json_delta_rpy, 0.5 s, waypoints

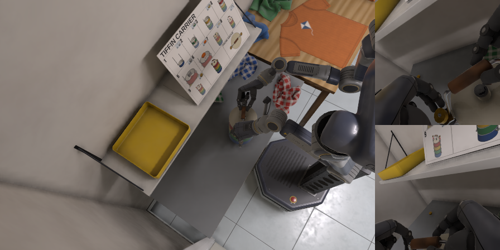R 403 107 301, -31 85 -44, 94 34 0, 5, tips 15 32 124, 15 61 126, 7 45 64, -10 43 57, -22 42 51. L 354 197 257, 0 0 -100, -87 -49 1, 27, tips 14 -26 124, 24 -68 126, 7 -68 125, -10 -41 65, -22 -40 59. Base. Camera 207 579 1484, 29 -21 -93, -82 -55 -13

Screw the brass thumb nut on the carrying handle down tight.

{"right": {"position": {"x": 0.2, "y": 0.0, "z": -0.2}, "grip": 0.00, "thumb": {"thumb_x": 0.5, "thumb_y": 9.3, "thumb_z": -2.7}, "index": {"index_x": 2.0, "index_y": -10.1, "index_z": -3.0}, "middle": {"middle_x": 0.0, "middle_y": 0.4, "middle_z": -0.5}, "ring": {"ring_x": 0.0, "ring_y": 0.5, "ring_z": -0.5}, "little": {"little_x": 0.2, "little_y": 0.5, "little_z": -0.5}}, "left": {"position": {"x": 1.5, "y": -0.2, "z": 0.3}, "rotation": {"roll": 0.1, "pitch": 0.0, "yaw": 41.0}, "grip": 0.29, "thumb": {"thumb_x": 0.2, "thumb_y": -0.6, "thumb_z": 0.1}, "index": {"index_x": 0.0, "index_y": -0.3, "index_z": -0.2}, "middle": {"middle_x": 0.0, "middle_y": -0.8, "middle_z": 0.0}, "ring": {"ring_x": 0.0, "ring_y": 1.1, "ring_z": 1.2}, "little": {"little_x": 0.2, "little_y": 0.0, "little_z": 0.1}}}
